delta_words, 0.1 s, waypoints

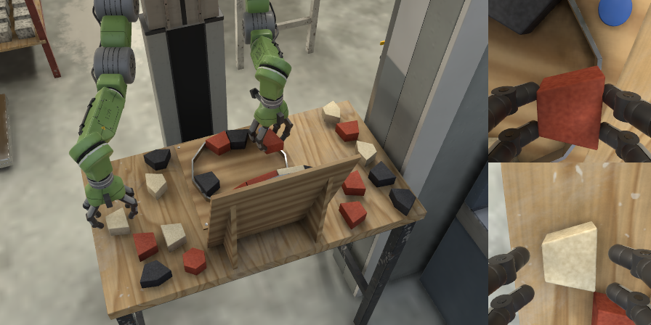R -345 1099 734, 0 100 1, 93 0 37, 63, tips 18 -40 147, 18 40 147, -18 40 147, -18 -40 146. L 72 1082 986, 0 100 0, 83 0 56, 47, tips 18 31 146, 18 -32 146, -18 -31 146, -18 31 146. Base. Camera 1161, 0 77 64, 100 0 0

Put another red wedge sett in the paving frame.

R right 1 down 18 cw 1 open 1t500499500i500500500m500501500r500499500 L down 10 away 1 tipaway 0 close 15t500479493i500530490m500529490r500471490 B500500500
